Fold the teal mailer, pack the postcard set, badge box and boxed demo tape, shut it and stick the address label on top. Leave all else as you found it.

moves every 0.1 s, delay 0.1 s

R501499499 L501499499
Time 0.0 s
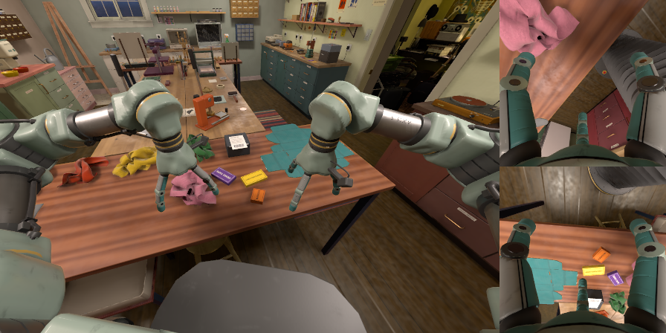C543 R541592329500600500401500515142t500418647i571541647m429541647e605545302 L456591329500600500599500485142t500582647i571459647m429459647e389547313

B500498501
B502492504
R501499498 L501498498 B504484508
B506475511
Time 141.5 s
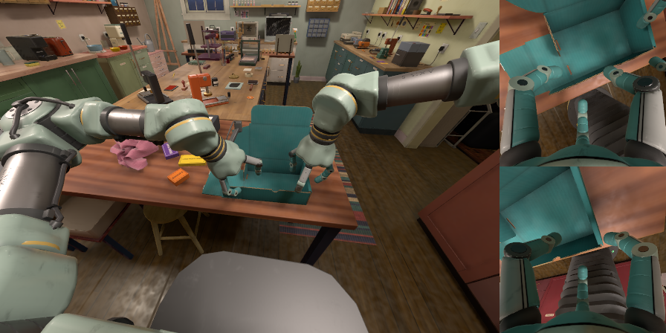C543 R539589337495600504544506410072t500456646i538522646m463521646e597507293 L495585335540585534592462489071t500544647i538479646m462478647e405539322

R476519519496541496500t500501500 L486503491517542497500
R482532514498532496500 L487512492516537498500
R491546508500519498500 L492526496510525499500
R498551503 L497536499505512499500
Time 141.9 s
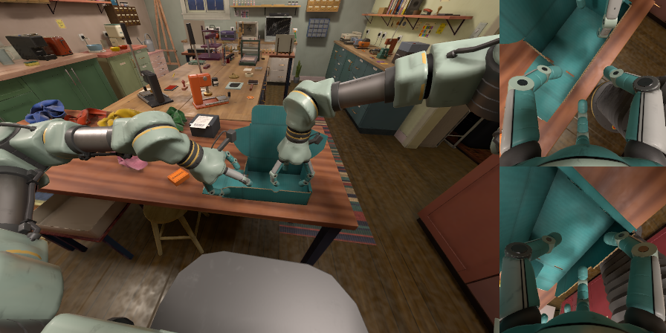C543 R530598344500600499497499400072t500456647i538522647m462522646e583510303 L491588332558577526572467439071t500544647i538479646m462478647e389547312

R502542500 L500529500
R502529498 L501514499
R500518498
R500514498
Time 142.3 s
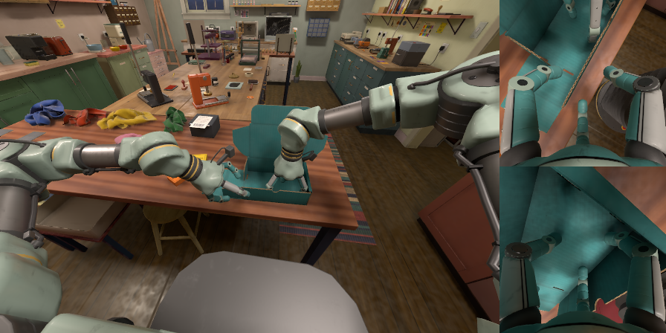C543 R530612344500600500493500400072t500456647i539522646m463522646e581520308 L490597332560576524568468434071t500544647i538479646m462478647e385554309

R500515498m499500501
hold
Ri498501502m498501502
R501515498i497501502
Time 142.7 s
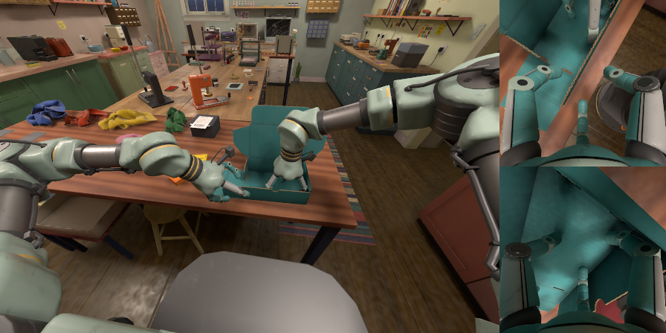C543 R530612345500600500492500400072t500456646i540522645m463522645e581521309 L490597333560576525568468434071t500544647i538479646m462478647e385554311

Rm497500502
hold
Rt500499501m497500503
Ri496500503m496500503 L502499501
L503499502
hold
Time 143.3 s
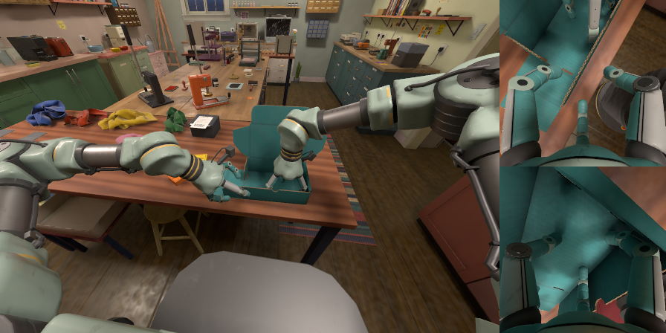C543 R530612345500600500493500400072t500456647i540522646m463522646e581521309 L490597333560576524568468434071t500544647i538479646m462478647e385554311

Ri495500502
Rm495500502
hold
R501516498500500500500m494501502
Ri495501501 L499499505
Rt500499500 L496499518500503500500
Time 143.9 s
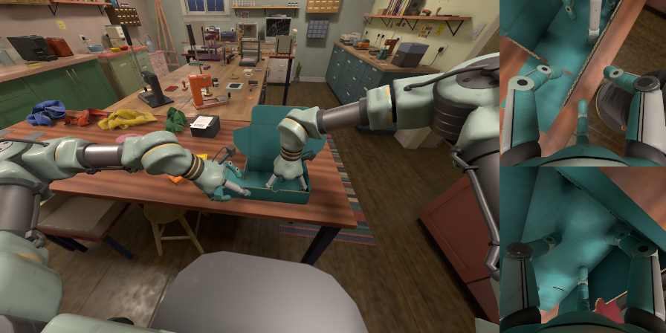C543 R530612345501600499493500400072t500456647i539522647m463522646e581521309 L491597334560576524568468434071t500544647i538479646m462478647e386554311

Ri494501501 L495499530500506499500
Rm493501502 L500500534501510497500
L508500531501512495500
L518500527502514494500m500499500
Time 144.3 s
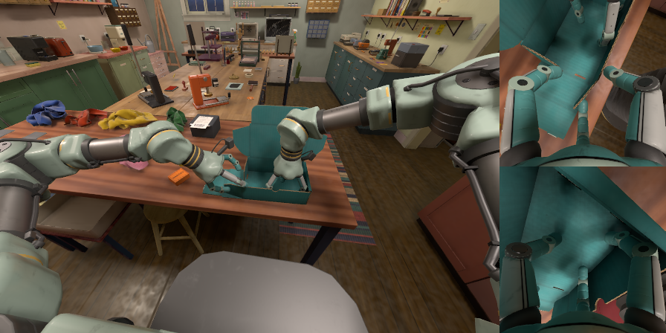C543 R530612346500600499493499400072t500456647i539522647m463522646e581521310 L490597343563575519561467428071t500544647i538479646m462479647e385555311

L524500522502514493500
Rt500498500i493501501m492501502 L529500514502515493500
L531501506501515492500m501498500
L531502497501515491500
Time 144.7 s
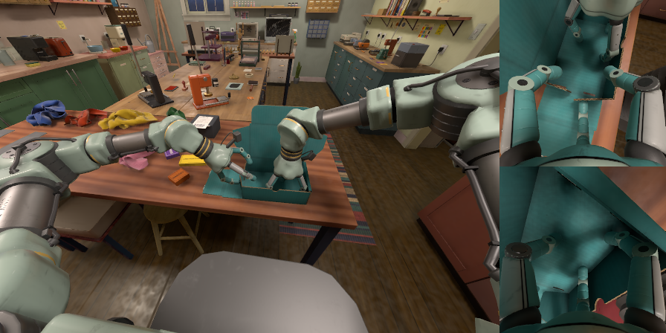C543 R530612345500600499493499400072t500456646i539522647m463522646e581521309 L499597350572569508544463418072t500544647i538479646m461479646e391558316

Rm492501503 L529503490501514490500m502499500
L524503483500513490500
Rt500498501m491501503 L520503477499513490500
Ri493501501 L514503475499511491500
